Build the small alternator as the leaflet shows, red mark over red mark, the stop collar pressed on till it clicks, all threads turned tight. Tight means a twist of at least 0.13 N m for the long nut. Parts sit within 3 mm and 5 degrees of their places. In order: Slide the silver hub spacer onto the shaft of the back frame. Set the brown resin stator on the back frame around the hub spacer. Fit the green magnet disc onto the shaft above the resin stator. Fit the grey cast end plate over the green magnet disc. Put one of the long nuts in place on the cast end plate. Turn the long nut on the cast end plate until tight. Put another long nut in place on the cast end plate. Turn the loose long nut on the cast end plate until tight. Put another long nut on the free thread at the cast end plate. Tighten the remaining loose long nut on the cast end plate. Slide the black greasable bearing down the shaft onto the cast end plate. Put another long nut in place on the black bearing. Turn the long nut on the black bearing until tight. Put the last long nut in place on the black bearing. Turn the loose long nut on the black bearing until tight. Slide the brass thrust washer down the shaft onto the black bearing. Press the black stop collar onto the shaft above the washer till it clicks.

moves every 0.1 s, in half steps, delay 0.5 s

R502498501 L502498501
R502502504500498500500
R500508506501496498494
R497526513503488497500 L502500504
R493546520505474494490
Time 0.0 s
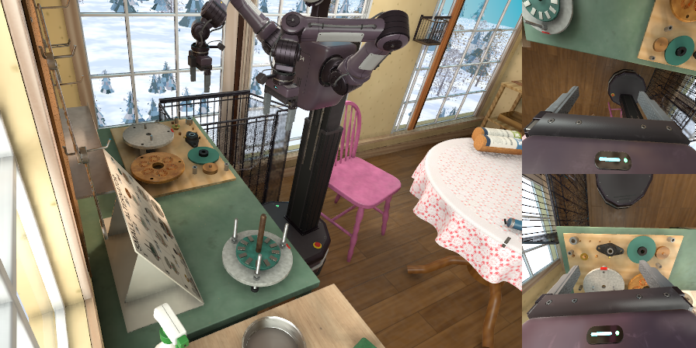C535 R455645602500600500556500417110e475562674 L528631513500600500444500583110e603556525

R491574532508460491500
R487598541512450489490
R483610548516440487500e467544465
R479614553519434490487e465554458 L502498501
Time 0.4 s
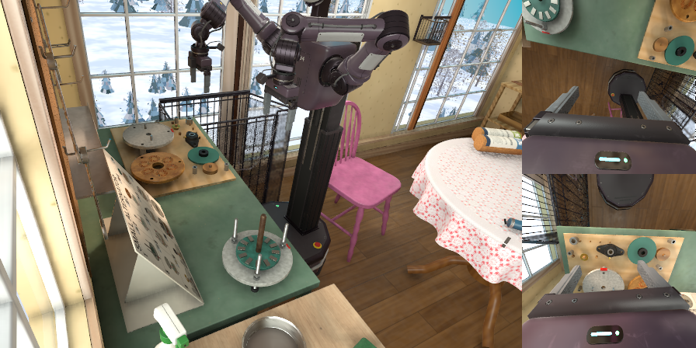C535 R455647602501600501558500419104e474562674 L528631512500600500444500583110e603556525

R477604559522430492500e472548453
R474586565525422495486e480540452
R469560568527414499500e489528457
R465538570530410502491
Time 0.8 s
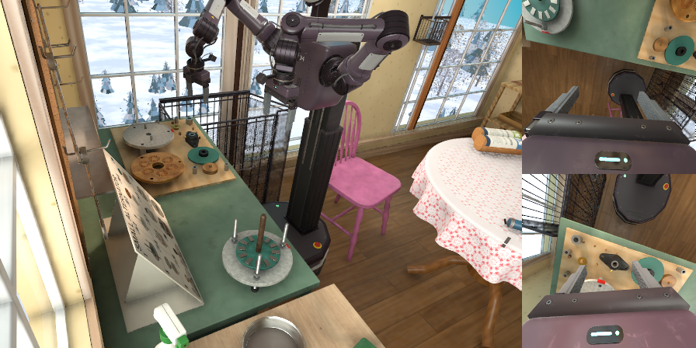C535 R452665610507599510581500442084e470567671 L528631513500600500444500583110e603556525

R467518564527418505500e501504480
R470506551521432510500e498504499
R479502534514454509500
R489500519506476505500
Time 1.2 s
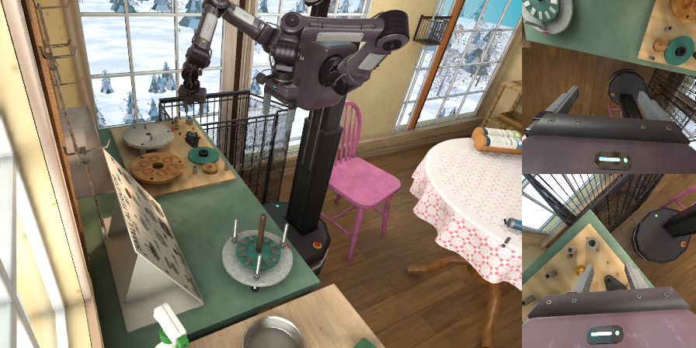C535 R446687623501595530600500495057e464578662 L528631513500600500444500583110e603556525

R496500507503490503500
R500500503502496501497
R502500501500500500497
R502498501500500500497
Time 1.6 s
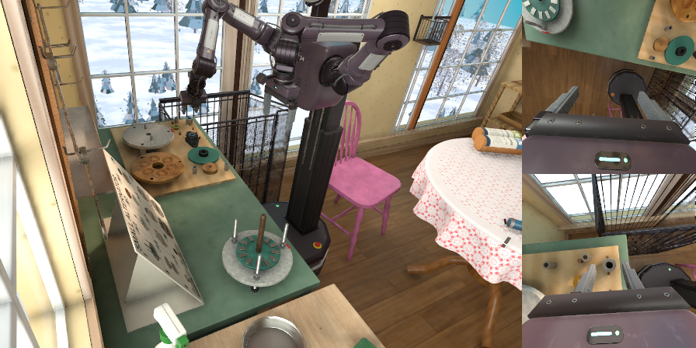C535 R439691635476588541587500550048e464579659 L528631513500600500444500583110e604556525

hold
hold
hold
hold
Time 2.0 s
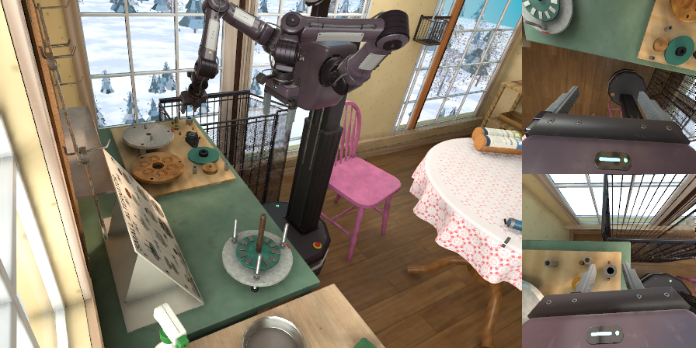C535 R438691636472587541583500556048e464578659 L528631513500600500444500583110e603556525

hold
R503498503
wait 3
R502506501
R502514501
R502530501
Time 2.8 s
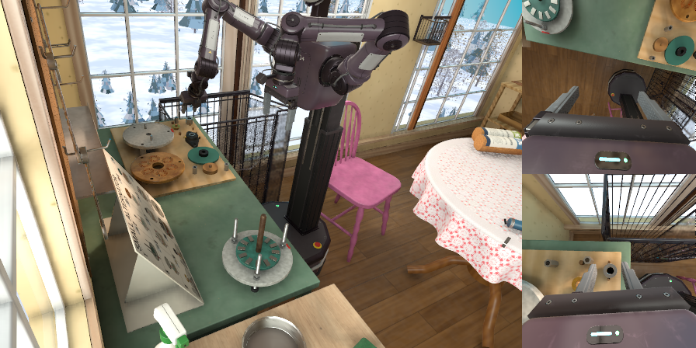C535 R438691636472586542583500556045e464578659 L528631513500600500444500583110e603556525

R503542503500502500500
R503544503
R502538501
R502526501e489528501
R502512501e489524509
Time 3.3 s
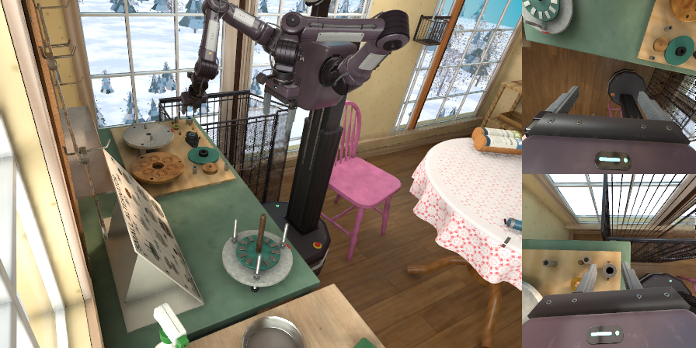C535 R438692636472586542583500556045e463579659 L528631513500600500444500583110e603556525

R502504504e495512506
R500500503e499504502
Re501500496
hold
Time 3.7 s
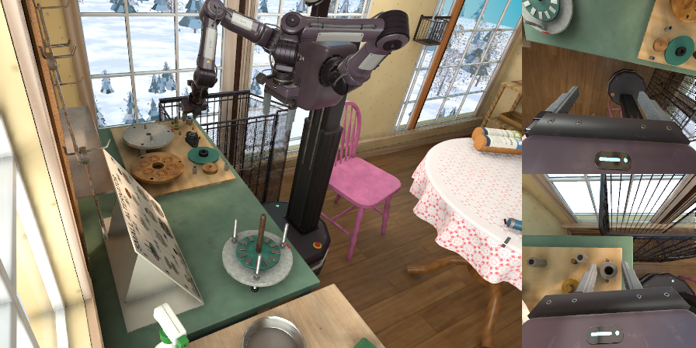C535 R438702636472586542583500556045e461586655 L528631513500600500444500583110e603556525

hold
R502500501499500502460
R502500501499500502460
R503498503498500499460
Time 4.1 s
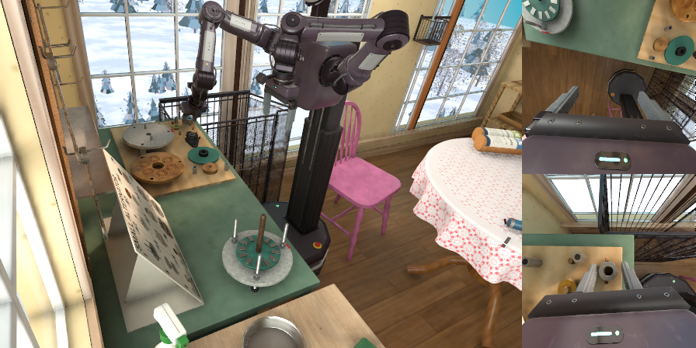C535 R438704636472587542583500556045e460589657 L528631513500600500444500583110e603556525

hold
R502500501500500500468
hold
hold
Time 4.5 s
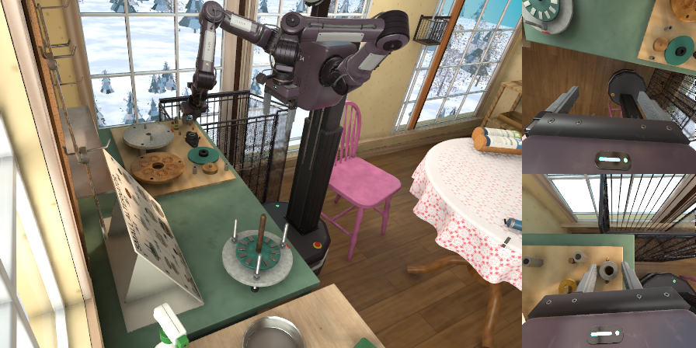C535 R438704636472587542583500556045e460588657 L528631513500600500444500583110e603556525

hold
hold
hold
hold
